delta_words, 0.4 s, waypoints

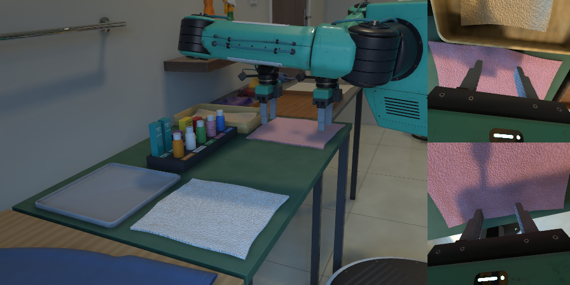R 331 383 1211, 0 100 0, 54 0 84, 56. L 168 385 1319, 0 100 0, 54 0 84, 56. Base. Camera 1173, -2 33 94, 100 6 0

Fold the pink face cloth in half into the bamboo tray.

R left 1 down 21 tipaway 0 L down 21 B500500500
